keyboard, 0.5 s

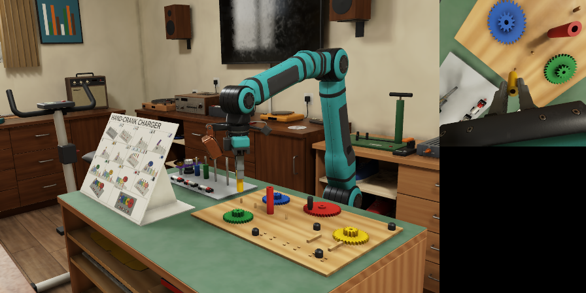R 46 348 1182, 0 100 0, 11 0 -99, 18. Camera 446, -1 22 98, 100 4 0

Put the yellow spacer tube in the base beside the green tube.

> a43 r43 w125 x18
